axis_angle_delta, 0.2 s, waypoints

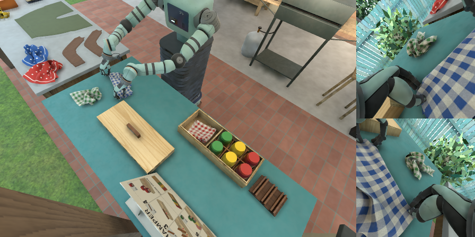R 632 -167 808, -10 0 -99, 99 0 -10, 0, tips 13 35 102, 17 47 104, 3 48 104. L 685 47 796, 0 0 -100, -97 25 0, 22, tips 12 -22 104, 17 -57 105, 3 -57 105. Base. Camera 1006 773 1646, -45 -33 -83, -68 73 7

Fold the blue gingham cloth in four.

right position: 0.0 0.0 0.0; rotation: 0.26 -0.96 -0.07 0.9; gripper: 0.0; thumb: 0.1 0.4 -0.1; index: -0.1 -0.4 -0.1; middle: 0.0 -0.2 -0.1
left position: 0.0 0.0 -0.4; gripper: 2.2; thumb: 0.0 -0.1 0.0; index: 0.0 0.0 0.0; middle: 0.0 0.1 0.0
base: 0.0 -0.1 0.0
